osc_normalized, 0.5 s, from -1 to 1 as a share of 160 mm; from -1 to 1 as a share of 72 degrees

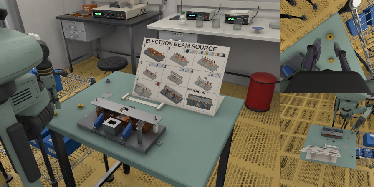R 432 175 69, 0 -1 -100, 54 84 -1, 40. Base. Camera -97 -651 595, 72 49 -49, 54 -84 -5

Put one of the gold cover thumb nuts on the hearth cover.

[-0.032, 0.074, -0.109, -0.005, -0.001, 0.029, 0.34, 0.000, 0.000, 0.000]
